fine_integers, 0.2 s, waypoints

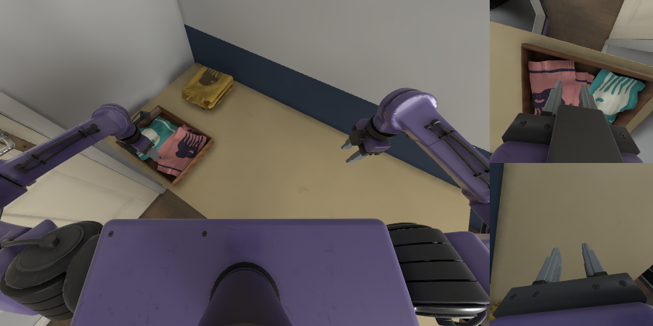R 365 -353 997, 0 0 -100, -100 -6 0, 41. L 409 372 908, -1 0 -100, 50 87 0, 34. Base. Head 0 66. Camera 109 0 1486, 41 0 -91, 0 -100 0
36493,-35338,99743,-22898,21508,34,4111,40944,37188,90817,-8145,-30281,20,3417,0,0,0,-16,11494

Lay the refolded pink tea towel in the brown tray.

36489,-35358,99736,-22898,21508,37,4111,39954,37990,88006,-8951,-30042,13,3417,3,0,-1,-12,11485
